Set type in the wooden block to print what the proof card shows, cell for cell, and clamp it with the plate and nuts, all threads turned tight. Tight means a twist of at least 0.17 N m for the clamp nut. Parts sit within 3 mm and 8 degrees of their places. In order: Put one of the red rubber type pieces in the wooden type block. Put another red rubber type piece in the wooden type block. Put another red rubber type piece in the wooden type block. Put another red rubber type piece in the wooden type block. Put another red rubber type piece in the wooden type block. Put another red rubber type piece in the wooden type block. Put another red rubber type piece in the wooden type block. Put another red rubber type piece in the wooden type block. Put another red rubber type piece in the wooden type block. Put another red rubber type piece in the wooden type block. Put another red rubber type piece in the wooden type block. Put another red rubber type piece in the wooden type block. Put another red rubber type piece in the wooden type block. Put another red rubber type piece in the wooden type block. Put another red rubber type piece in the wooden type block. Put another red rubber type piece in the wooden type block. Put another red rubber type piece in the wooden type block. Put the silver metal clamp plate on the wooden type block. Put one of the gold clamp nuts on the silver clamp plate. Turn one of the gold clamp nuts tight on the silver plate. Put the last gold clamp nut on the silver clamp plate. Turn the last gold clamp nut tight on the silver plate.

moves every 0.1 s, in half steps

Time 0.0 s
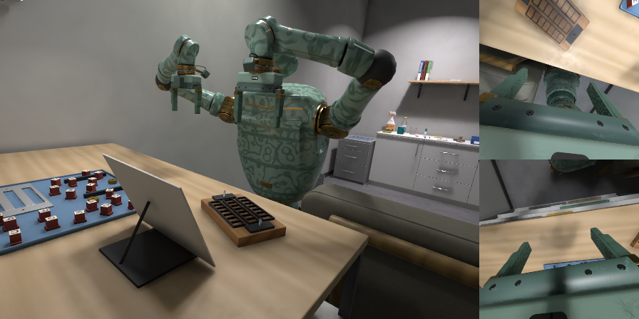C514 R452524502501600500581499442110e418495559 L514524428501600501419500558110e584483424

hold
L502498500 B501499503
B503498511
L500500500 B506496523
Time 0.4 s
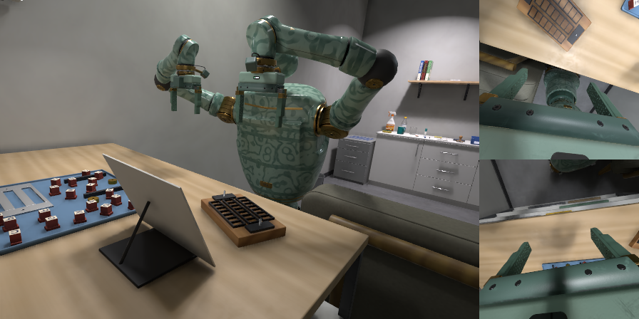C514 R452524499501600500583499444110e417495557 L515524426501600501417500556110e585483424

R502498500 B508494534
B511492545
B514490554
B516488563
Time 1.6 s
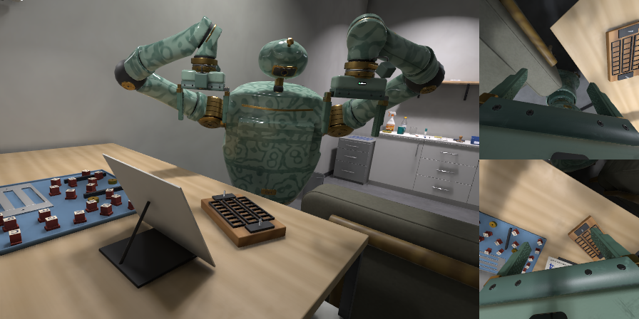C514 R478524434501600501600499500110e416495466 L571524409500600501400500501110e630483446

B517489564
B515489558
B512491548
B509493537
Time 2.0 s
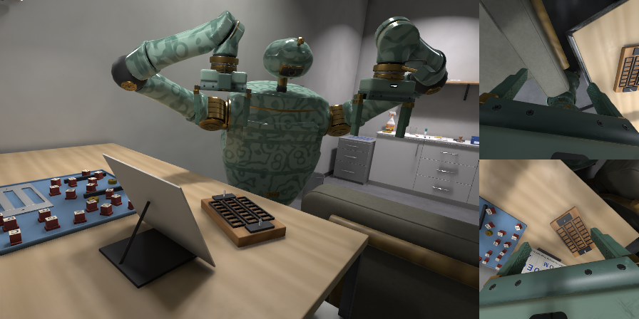C514 R491524420500600501599499516110e426495440 L587524410500600501401500485110e640483457

B506495526
B504497515
hold
hold
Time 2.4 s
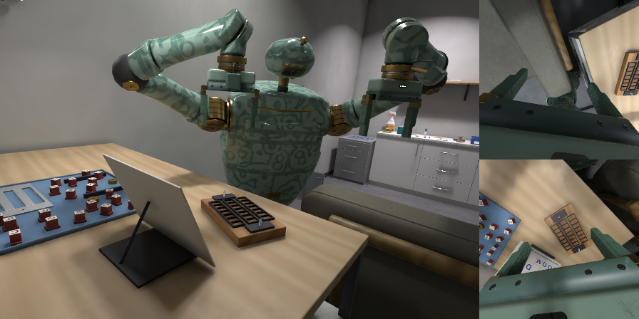C514 R495524417500600501598499519110e430494432 L591524411500600501402500481110e642483460

hold
hold
hold
R485504506500522500460
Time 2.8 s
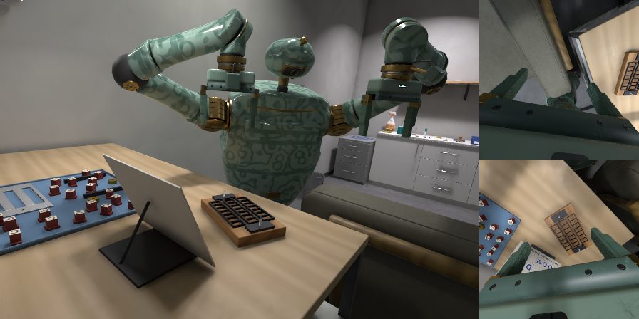C514 R495524417500600501598499518110e430495432 L591524411500600501402500481110e642483460

R468512513500546500460
R449518518500572500460
R436524522500588500460
R431526524500596500463
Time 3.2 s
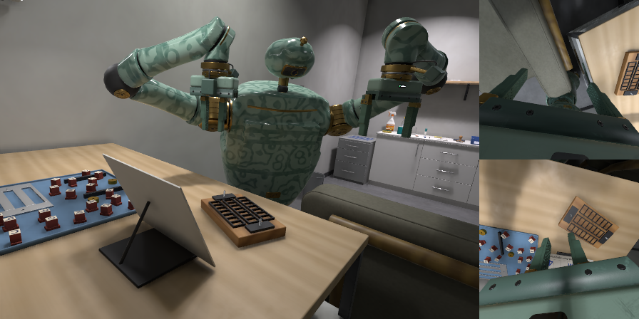C514 R483528421501600501593499464025e421500438 L591524411500600501402500481110e642483460

R429526523500598500500
R429524523500598500500
R431524524500598502500
R431526524500600502500
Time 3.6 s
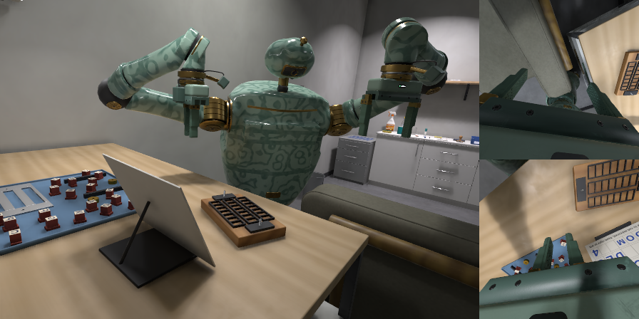C514 R469534426501600500546499411025e410509450 L591524411500600501402500481110e642483460

R431526524500598500500
R429526523500598500500
R429526523500598502500
R431526524500598502500
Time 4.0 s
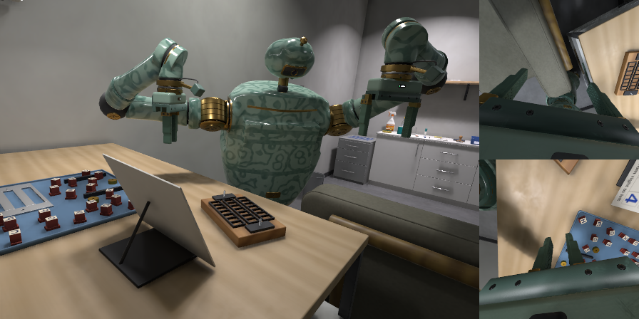C514 R454540431501600500475500403025e403518465 L591524411500600501402500481110e642483460

R433526524500598500500
R431526524500598500500e487524585 Le500500500
R429526523500598500500e491508596
R431526526500596502500e497496595
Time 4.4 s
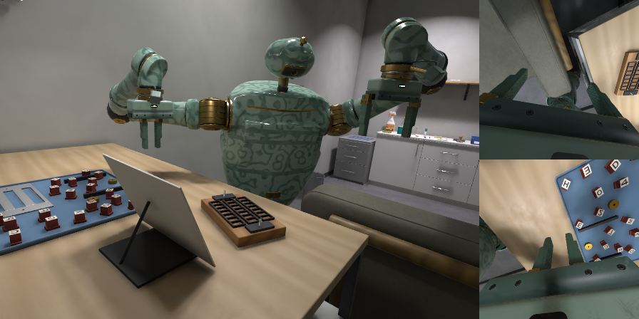C514 R440546436501600500417501444025e400524484 L591524411500600501402500481110e642483460

R431526524500598502500e501492593
R431526524500598502500e509484586
R431526524500598500500e511486581
R431526524500598500500
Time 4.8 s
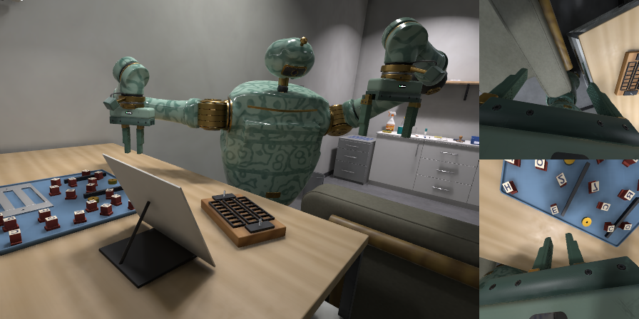C514 R425551441501600500401501512025e402521502 L591524411500600501402500481110e642483460

R431526526500598502500
R429526523500598502500
R431526524500598502500
R431526524500598502500
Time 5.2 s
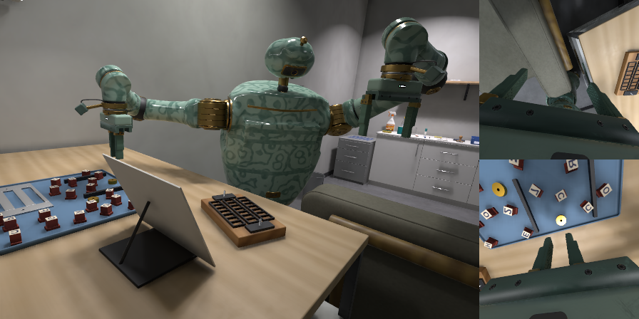C514 R411557446500600500434500575025e404524513 L591524411500600501402500481110e642483460

R431526524500598502500e513504534
R431526524500598500500e511508530
R433524524500594500500e509510520
R444520520500580502500e507508517
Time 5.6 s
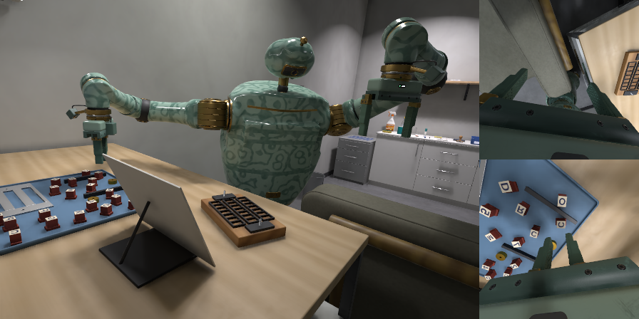C514 R397563451501600500497500600025e407526518 L591524411500600501402500481110e642483460

R459516516500560502500
R478508509500532502500
hold
hold
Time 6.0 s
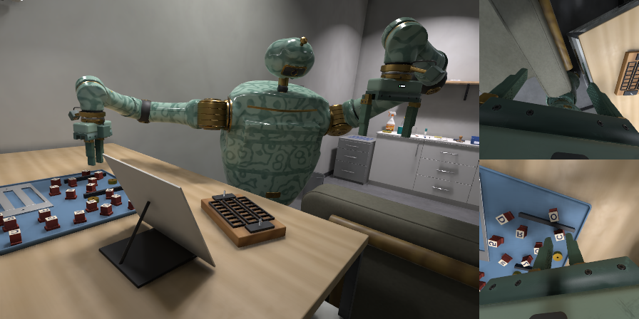C514 R392564452500600500518500598025e407527520 L591524411500600501402500481110e642483460

hold
R500498500500500500500
R500500500
R506508499500498500500
R511518498
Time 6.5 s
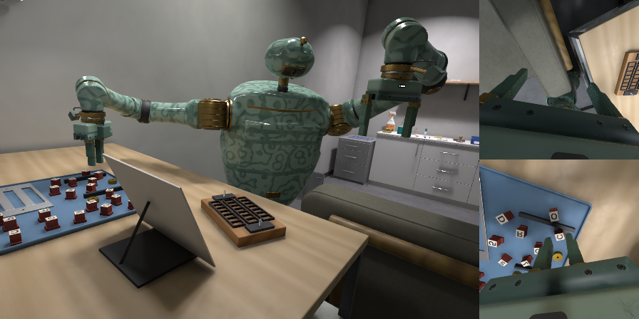C514 R393565452500600500517500598025e407528520 L591524411500600501402500481110e642483460

R508520499500498500500
R502520500
R500524502
R500526502
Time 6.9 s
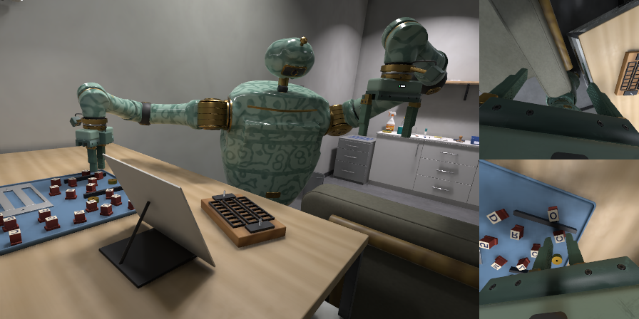C514 R394570452500600500516500599025e408530520 L591524411500600501402500481110e642483460

R500518500
R500510500
hold
R500500502
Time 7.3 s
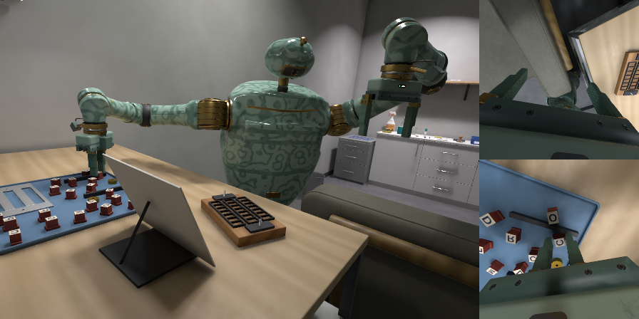C514 R394573452500600500516500599025e408531520 L591524411500600501402500481110e642483460

R500498502500500500488
hold
hold
hold
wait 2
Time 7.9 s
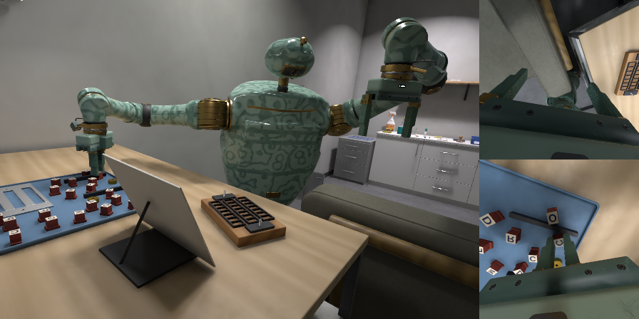C514 R394573452500600500517500599017e408531520 L591524411500600501402500481110e642483460

R500480500
R504458499500498500500e495484493
R530440487500482500500
R559436471500462500500
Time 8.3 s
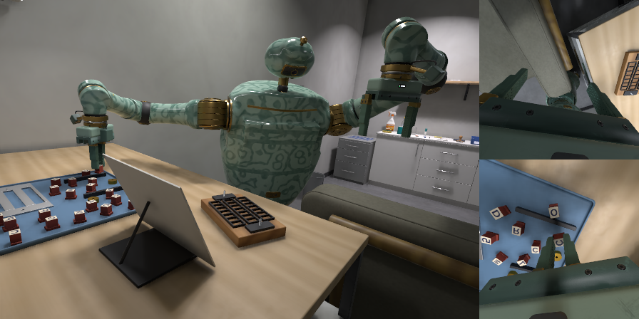C514 R396565451500600500512500599017e407528519 L591524411500600501402500481110e642483460

R588450457502442498500
R607468448503428496500e477482438
R616484444503422496500e476492419
R621494442505420495500e477494403
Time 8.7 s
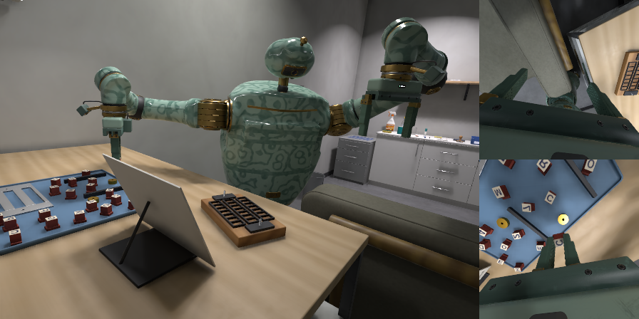C514 R416557440500600502464498593017e403523507 L591524411500600501402500481110e642483460

R623500442505416495500e481494388
R620502444505418497500e492494373
R620500444505418497500
R620500444507418497500
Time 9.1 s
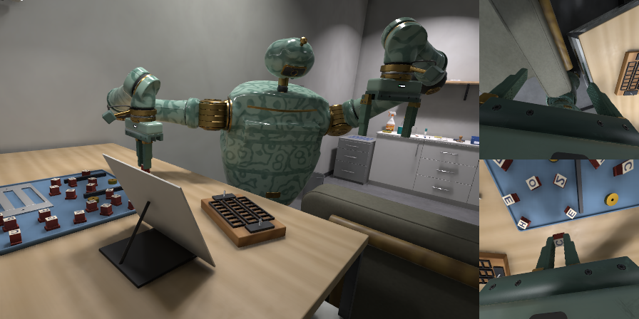C514 R441558429499600506418496557017e400521480 L591524411500600501402500481110e642483460

R619500442506418499500
R619500442506418501500
R621500442504416501500e570494351
R619500442504418503500
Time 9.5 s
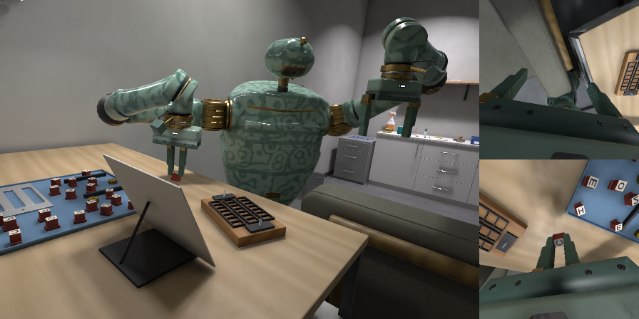C514 R466558416494599509400494500017e410521448 L591524411500600501402500481110e642483460

R612504445502426502500
R603512450502438502500
R582516458500458500500
R555516472498476500500
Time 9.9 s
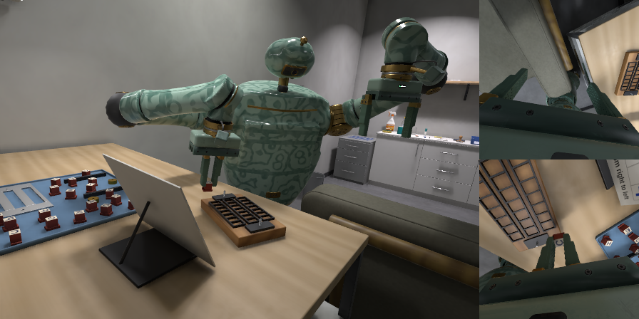C514 R486560405488599507410492457017e428519427 L591524411500600501402500481110e642483460

R527510486
hold
hold
hold
hold
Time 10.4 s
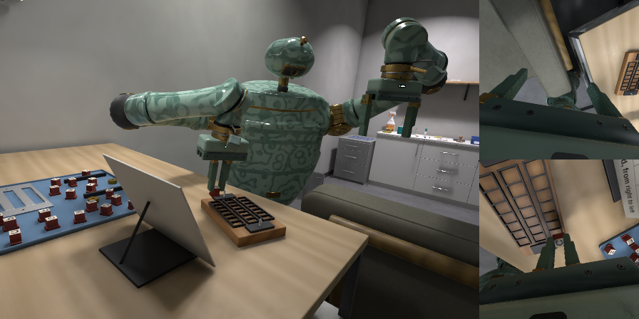C514 R490561403488599506412492453017e431519425 L591524411500600501402500481110e642483460

R505498507500496500500
R506500511
R505506509
R501514504
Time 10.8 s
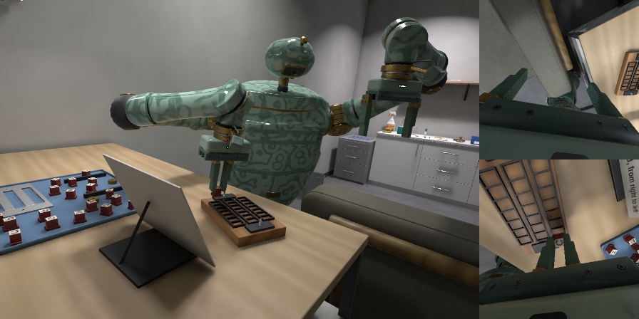C514 R491562405488599506413492452017e431520425 L591524411500600501402500481110e642483460

R500518502
R498516500
R498512502
R500510502
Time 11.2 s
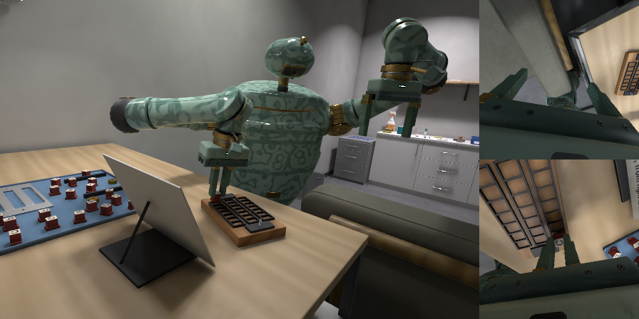C514 R490565405488599506413492452017e430522425 L591524411500600501402500481110e642483460

R504506501
R504504499498498498500
R502508500494498487500
R497512504488500476500
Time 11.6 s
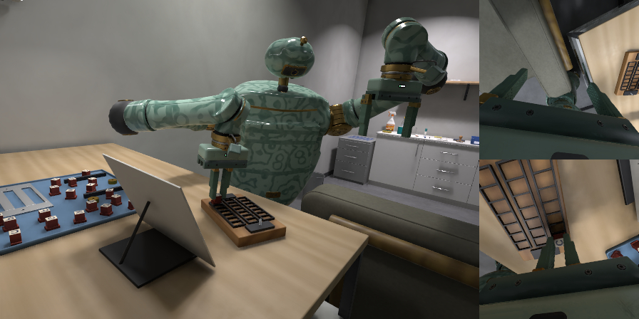C514 R491567405494600503413496451017e429523426 L591524411500600501402500481110e642483460

R495510503491502480500
R498502502
R500502500500500500500
hold
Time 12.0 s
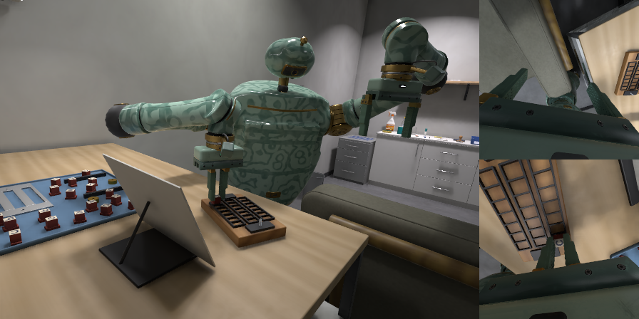C514 R490568405500600500412500452017e425526430 L591524411500600501402500481110e642483460

hold
R500502500500500500510
R500502500500500500508
hold
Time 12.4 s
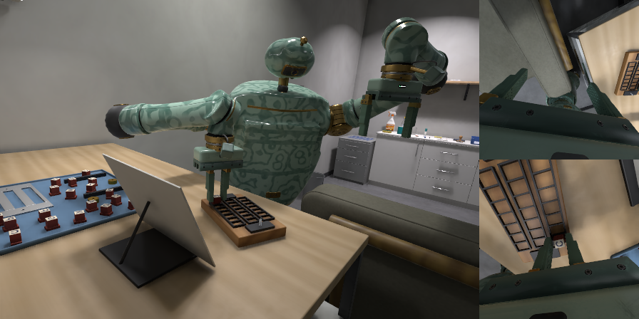C514 R490568405500600500412500452025e425527430 L591524411500600501402500481110e642483460

hold
R500494502
R498476502500498500500
R488458502500490500500
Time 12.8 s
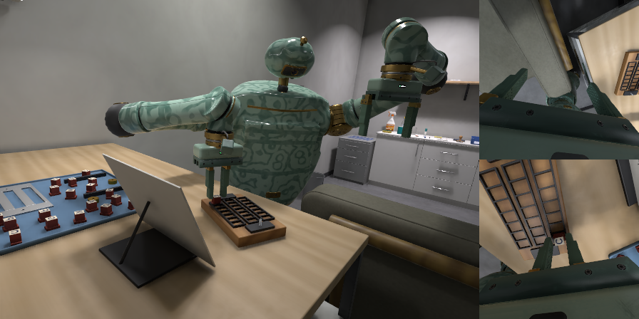C514 R490565405500600500413500450025e425526430 L591524411500600501402500481110e642483460

R450464508500458500500
R409480514500426500500
R382492518502406502500
R376498519502400502500
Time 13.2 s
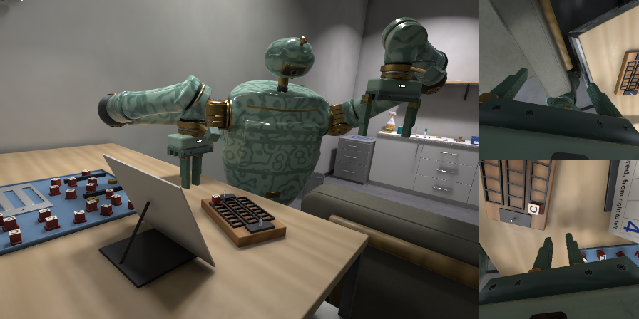C514 R471561408500600500451500413025e414521443 L591524411500600501402500481110e642483460

R378510519502406500500
R383520520500418500500
R410526516500444502500
R440526511500468502500
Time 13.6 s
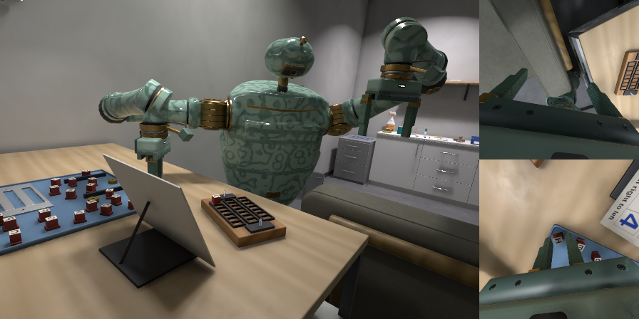C514 R450565412501600500500500400025e403521464 L591524411500600501402500481110e642483460

R471516504
R489506502
hold
hold
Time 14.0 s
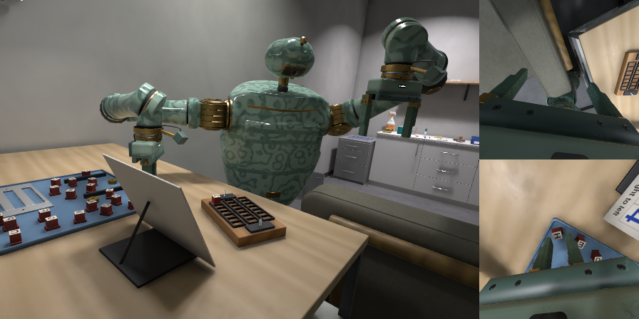C514 R447567412501600500503500400025e403522467 L591524411500600501402500481110e642483460

R503498505500498500500
R507500507500496500500
R505508507
R502516502
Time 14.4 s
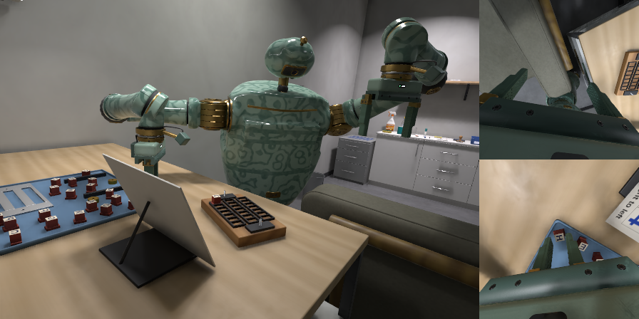C514 R448568413501600500505500400025e402522467 L591524411500600501402500481110e642483460

R500524502
R500526502
R500520502
R500510500
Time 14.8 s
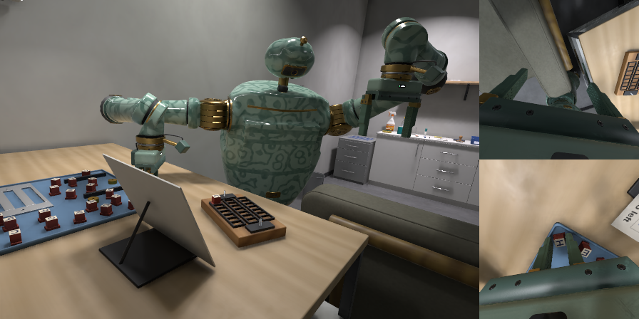C514 R448573413501600500505500400025e402522468 L591524411500600501402500481110e642483460

hold
hold
R500498502500500500488
hold
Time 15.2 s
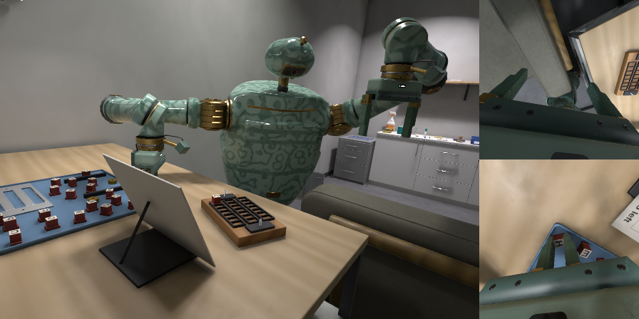C514 R448573413501600500505500400017e402522468 L591524411500600501402500481110e642483460

hold
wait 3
R500480500
R504458499500502500500
R527442494500518500500
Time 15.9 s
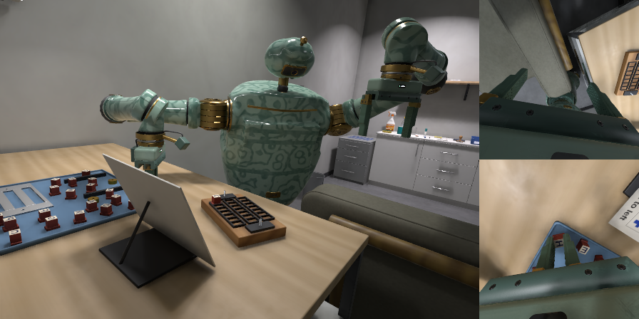C514 R448569413501600500504500400017e402522467 L591524411500600501402500481110e642483460

R553436486500536502500
R582446479499560504500
R604462472499578506500
R612482471498588510500
